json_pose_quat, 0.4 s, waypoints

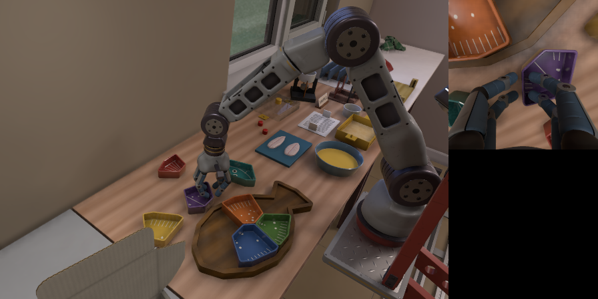R 761 250 37, 0 0 -100, 61 80 0, 17, tips 18 -16 146, 18 17 146, -18 16 146, -18 -17 146. Base. Camera 301 889 752, 45 -68 -58, -79 -60 8
{"arm": {"position": [0.761, 0.250, 0.037], "rotation": [0.001, 0.320, 0.948, -0.001], "gripper": 0.017, "thumb": [0.018, -0.016, 0.146], "index": [0.018, 0.017, 0.146], "middle": [-0.018, 0.016, 0.146], "ring": [-0.018, -0.017, 0.146]}, "base": [0.000, 0.000, 0.000]}

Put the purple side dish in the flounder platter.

{"arm": {"position": [0.760, 0.250, 0.026], "gripper": 0.005, "thumb": [0.018, -0.010, 0.146], "index": [0.018, 0.011, 0.146], "middle": [-0.018, 0.008, 0.146], "ring": [-0.018, -0.011, 0.146]}}
